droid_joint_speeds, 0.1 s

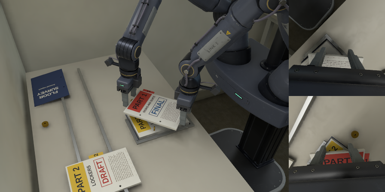R joints 2 56 14 83 -43 52 -95, 548 -134 829, 2 -1 -100, -75 -66 -1, 58. L joints -26 50 -2 110 -33 33 6, 397 39 827, 0 2 -100, 75 66 1, 58. Torso joints 518. Base. Camera 820 605 1510, -32 -69 -65, -91 42 0

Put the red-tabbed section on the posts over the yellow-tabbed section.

[0.08, 0.14, 0.18, -0.24, -0.14, 0.19, -0.91, 0.48, -0.58, 0.17, -0.17, -0.06, 0.38, -0.05, 1.05, 0.47, 0.000, 0.000, 0.000, 0.00]
